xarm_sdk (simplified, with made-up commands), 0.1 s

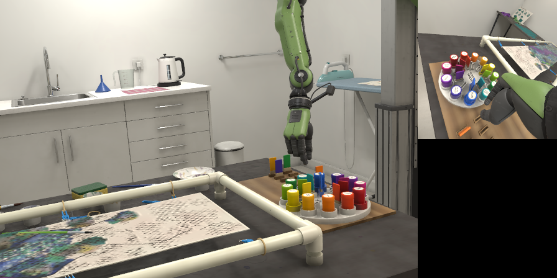R 168 -537 107, -8 21 -98, 70 -68 -20, 5, tips 15 33 124, 15 61 126, 6 43 74, -10 40 66. Base. Camera 1370 -1036 450, -96 18 -21, 20 98 -7
arm.set_servo_cartesian([168.4, -536.9, 107.0, -168.4, -5.4, 44.8])
arm.set_gripper_position(40)
arm.move_thumb(15.2, 32.6, 124.0)
arm.move_index(15.4, 60.9, 125.6)
arm.move_middle(6.2, 43.4, 73.8)
arm.move_ring(-9.8, 39.9, 65.6)
base.move(0.0, 0.0, 0.0)

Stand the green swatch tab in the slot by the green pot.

arm.set_servo_cartesian([151.9, -539.4, 107.1, -165.7, -9.1, 53.5])
arm.set_gripper_position(38)
arm.move_thumb(15.3, 32.4, 124.1)
arm.move_index(15.3, 60.8, 125.5)
arm.move_middle(6.6, 43.4, 73.3)
arm.move_ring(-9.8, 40.0, 64.8)
